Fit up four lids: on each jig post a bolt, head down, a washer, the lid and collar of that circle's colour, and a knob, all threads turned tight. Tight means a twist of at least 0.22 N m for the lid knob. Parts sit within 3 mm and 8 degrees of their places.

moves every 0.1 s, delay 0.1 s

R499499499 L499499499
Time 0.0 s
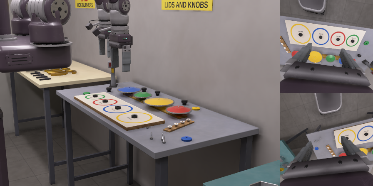C514 R482563594500600500454500589094e461443572 L460563686499600499455500589094e429449660

B504501501
B514503503
B526505505
B538508507
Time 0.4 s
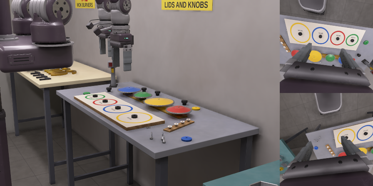C514 R484563596500600500453500588094e463443574 L462562688500600500454500589094e431449662

B547510509
B553512511
B554512511
B553511511
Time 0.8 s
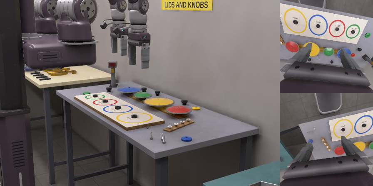C514 R502563614500600500451500587094e479443588 L477563705499600499452500588094e444450675

R498499498 B548510510
B539509508
B529506506
B516503503
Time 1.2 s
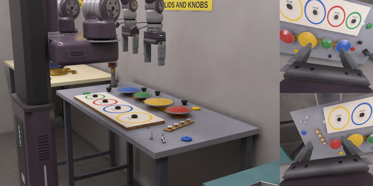C514 R517564630499600499448500586094e495443605 L489563720499600499449500586094e457449690

hold
hold
hold
hold
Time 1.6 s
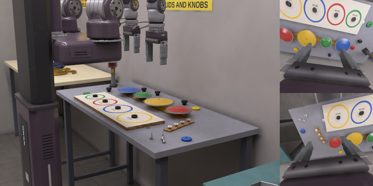C514 R517563631500600500448500585094e498443607 L489563721500600500449500586094e460449693

hold
hold
hold
hold
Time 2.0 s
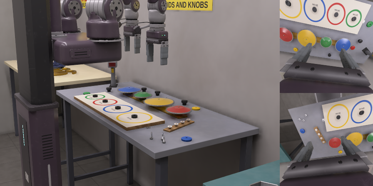C514 R518564631500600499448500585094e498443608 L490563722499600499449500586094e460450693

hold
R500502499 L500502499
R500507500e501508501 L500507500e501508501
R500513500e499514499 L500512500e500514499
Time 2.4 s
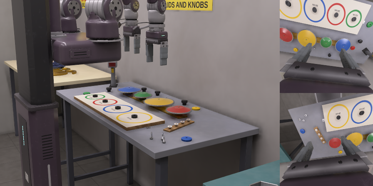C514 R518564631500600500448500585094e498443608 L490564722499600499449500586094e461450693

R500517499e499518499 L500517499e499519499
R499521498e501521501 L499521498e501522500
R499525499e503524503 L499525499e503524502
R500523499e502523502 L499522499e502522502
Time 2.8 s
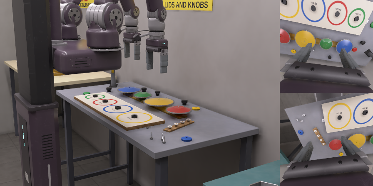C514 R518573631500600500448500585094e499451608 L490573722499600499449500586094e461458693

R500519499e500520500 L500519499e500520500
R499518499e500520500 L499518499e500520500
R499519499e500520501 L499519499e500520500
R499520499e501521501 L499520499e501521501
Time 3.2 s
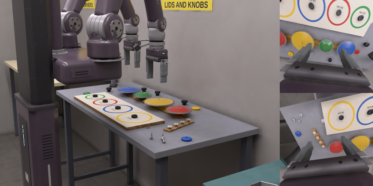C514 R518583631500600500448500585094e499461609 L490582722499600499449500586094e461467694

R500519499e500520500 L500518499e501520500
R500519500e500520500 L500519499e500520500
R499518499e499520499 L499518499e500520500
R499518499e500520499 L499518499e500520500
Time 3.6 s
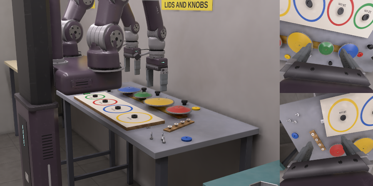C514 R518592631500600500448500585094e499470609 L490592722499600499449500586094e461476694

R499519499e500520500 L499518499e500520500
R500519499e500520500 L500518499e500520500
R500519499e500520500 L500519499e500521500
R499520499e501521501 L500520499e501522500
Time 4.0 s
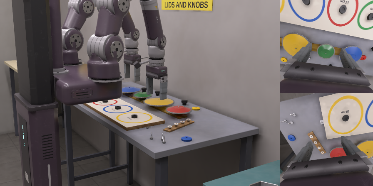C514 R518601631500600500448500585094e499478609 L490600722499600499449500586094e461485694

R499520499e501521501 L499520499e501521501
R500519499e500520500 L499519499e500520500
R500516500e499518498 L500516500e499519499
R499513499e497516496 L500512499e498516498
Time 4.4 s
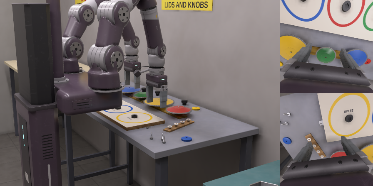C514 R518610631500600500448500585094e499487609 L490609722499600499449500586094e461494694

R499507499e498510497 L499506499e498510498
L499502499
hold
hold
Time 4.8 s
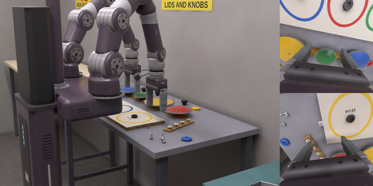C514 R518612631500600500448500585094e498492607 L490612722499600499449500586094e460498693

hold
hold
L509499499500500500460
L521499500500501500460
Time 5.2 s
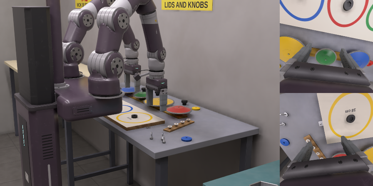C514 R518612631500600500448500585094e498492608 L490612722499600499449500586093e460499693

L533500500500502500460
L542500500500502500470
L547500500
L548500500500502499500
